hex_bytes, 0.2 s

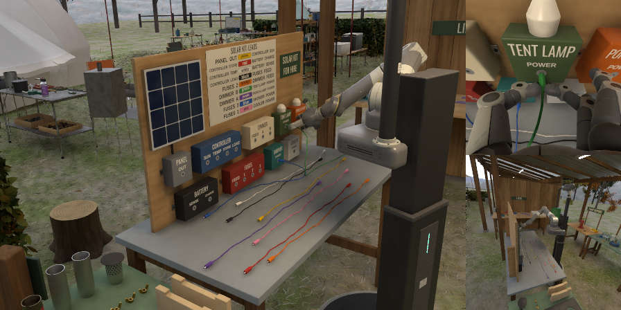R 286 629 2197, -68 48 55, 62 0 78, 5, tips 0 -17 159, 30 95 176, 0 12 161, -30 95 176. Base. Camera 851, -1 33 94, 100 4 0

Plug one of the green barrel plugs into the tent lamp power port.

82A80083780082B805FFF800800800800800800800800800800800800800800800
